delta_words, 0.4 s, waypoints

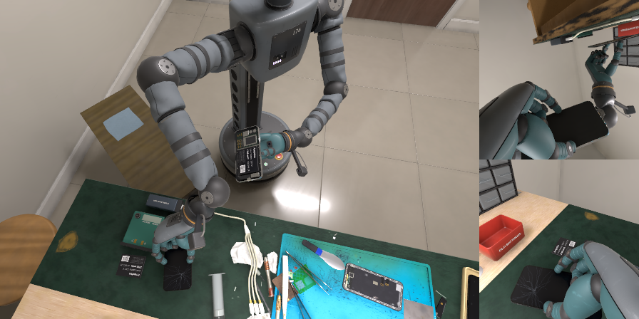R -165 617 39, 0 84 -54, -100 2 3, 31, tips 14 14 125, 19 75 126, 6 45 63, -10 43 56, -22 42 51. L 16 541 274, -38 -77 -51, 89 -45 0, 32, tips 16 -14 125, 16 -78 126, 6 -45 63, -10 -43 56, -22 -41 51. Camera 677, -2 90 44, 100 2 0

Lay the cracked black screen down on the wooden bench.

R left 3 down 46 near 5 tipnear 1 tipleft 1 close 15t504535491i500468489m500500500r500500500l500500500 L up 1 tipaway 0 close 15t502466491i504534490m500500500r500500500l500500501
